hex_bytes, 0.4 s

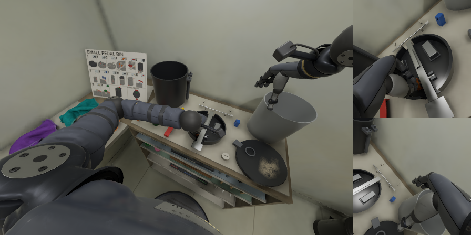R 304 264 320, 0 100 1, 12 -1 99, 96, tips 15 -12 123, 21 106 124, 4 106 125, -13 107 122, -28 104 102. L 110 498 323, 1 100 1, -46 1 -89, 0, tips 15 -39 124, 16 -55 125, 6 -44 74, -10 -40 66, -21 -39 59. Base. Camera 546, 0 77 63, 100 0 0

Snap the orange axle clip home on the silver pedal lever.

8008008008008008000008008008008008008008008008008008008008008008008057FE635800800800FF880C7F37FD800800800800800800800800800800800800800800800
